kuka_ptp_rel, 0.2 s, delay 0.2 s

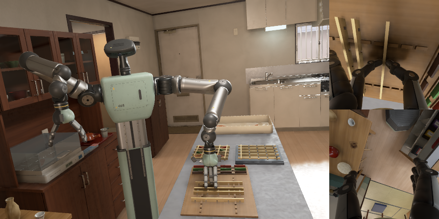R joints -23 134 30 120 -68 34 57, 444 -327 357, 0 0 -100, 0 100 0, 126, tips 0 -75 145, 23 74 147, 0 74 147, -23 74 147. L joints 82 59 -110 104 -58 -12 107, 484 327 32, 10 -5 -99, -90 42 -11, 5, tips 0 12 145, 23 -103 129, 0 -11 146, -23 -100 131. Torso joints 829. Base. Camera 1659 -128 687, -96 20 -20, 23 97 -11

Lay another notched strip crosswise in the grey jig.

R: PTP_REL {A1 -0.12, A2 -0.07, A3 -0.04, A4 0.08, A5 0.10, A6 -0.19, A7 0.07}
L: PTP_REL {A1 0.87, A2 -0.11, A3 -1.18, A4 0.26, A5 0.45, A6 0.18, A7 0.36}
L: GRIP(0.5)
L: SET_thumb({thumb_x 0.0, thumb_y -6.3, thumb_z -4.7})
L: SET_index({index_x 0.0, index_y 2.1, index_z 1.5})
L: SET_middle({middle_x 0.0, middle_y 13.4, middle_z -7.4})
L: SET_ring({ring_x 0.0, ring_y 3.6, ring_z 2.4})
SET_torso({t1 1.3})
